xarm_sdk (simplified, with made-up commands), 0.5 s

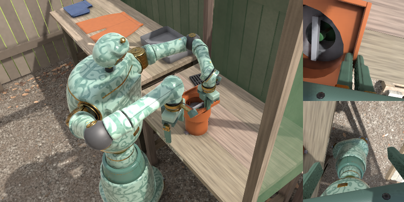R 443 -131 436, 0 0 -100, 0 -100 0, 110. L 456 237 231, -2 1 -100, 86 -50 -2, 5. Base. Camera 766 -787 1250, -40 63 -67, 89 45 -10
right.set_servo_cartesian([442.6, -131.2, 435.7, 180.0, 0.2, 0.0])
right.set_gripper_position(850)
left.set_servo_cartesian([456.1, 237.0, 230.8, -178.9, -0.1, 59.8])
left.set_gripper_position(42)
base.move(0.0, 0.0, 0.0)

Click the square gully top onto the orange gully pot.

right.set_servo_cartesian([442.3, -131.3, 435.8, 180.0, 0.2, 0.0])
left.set_servo_cartesian([455.1, 237.5, 212.4, -178.5, -0.1, 59.8])
left.set_gripper_position(4)
base.move(0.0, -0.1, 0.0)
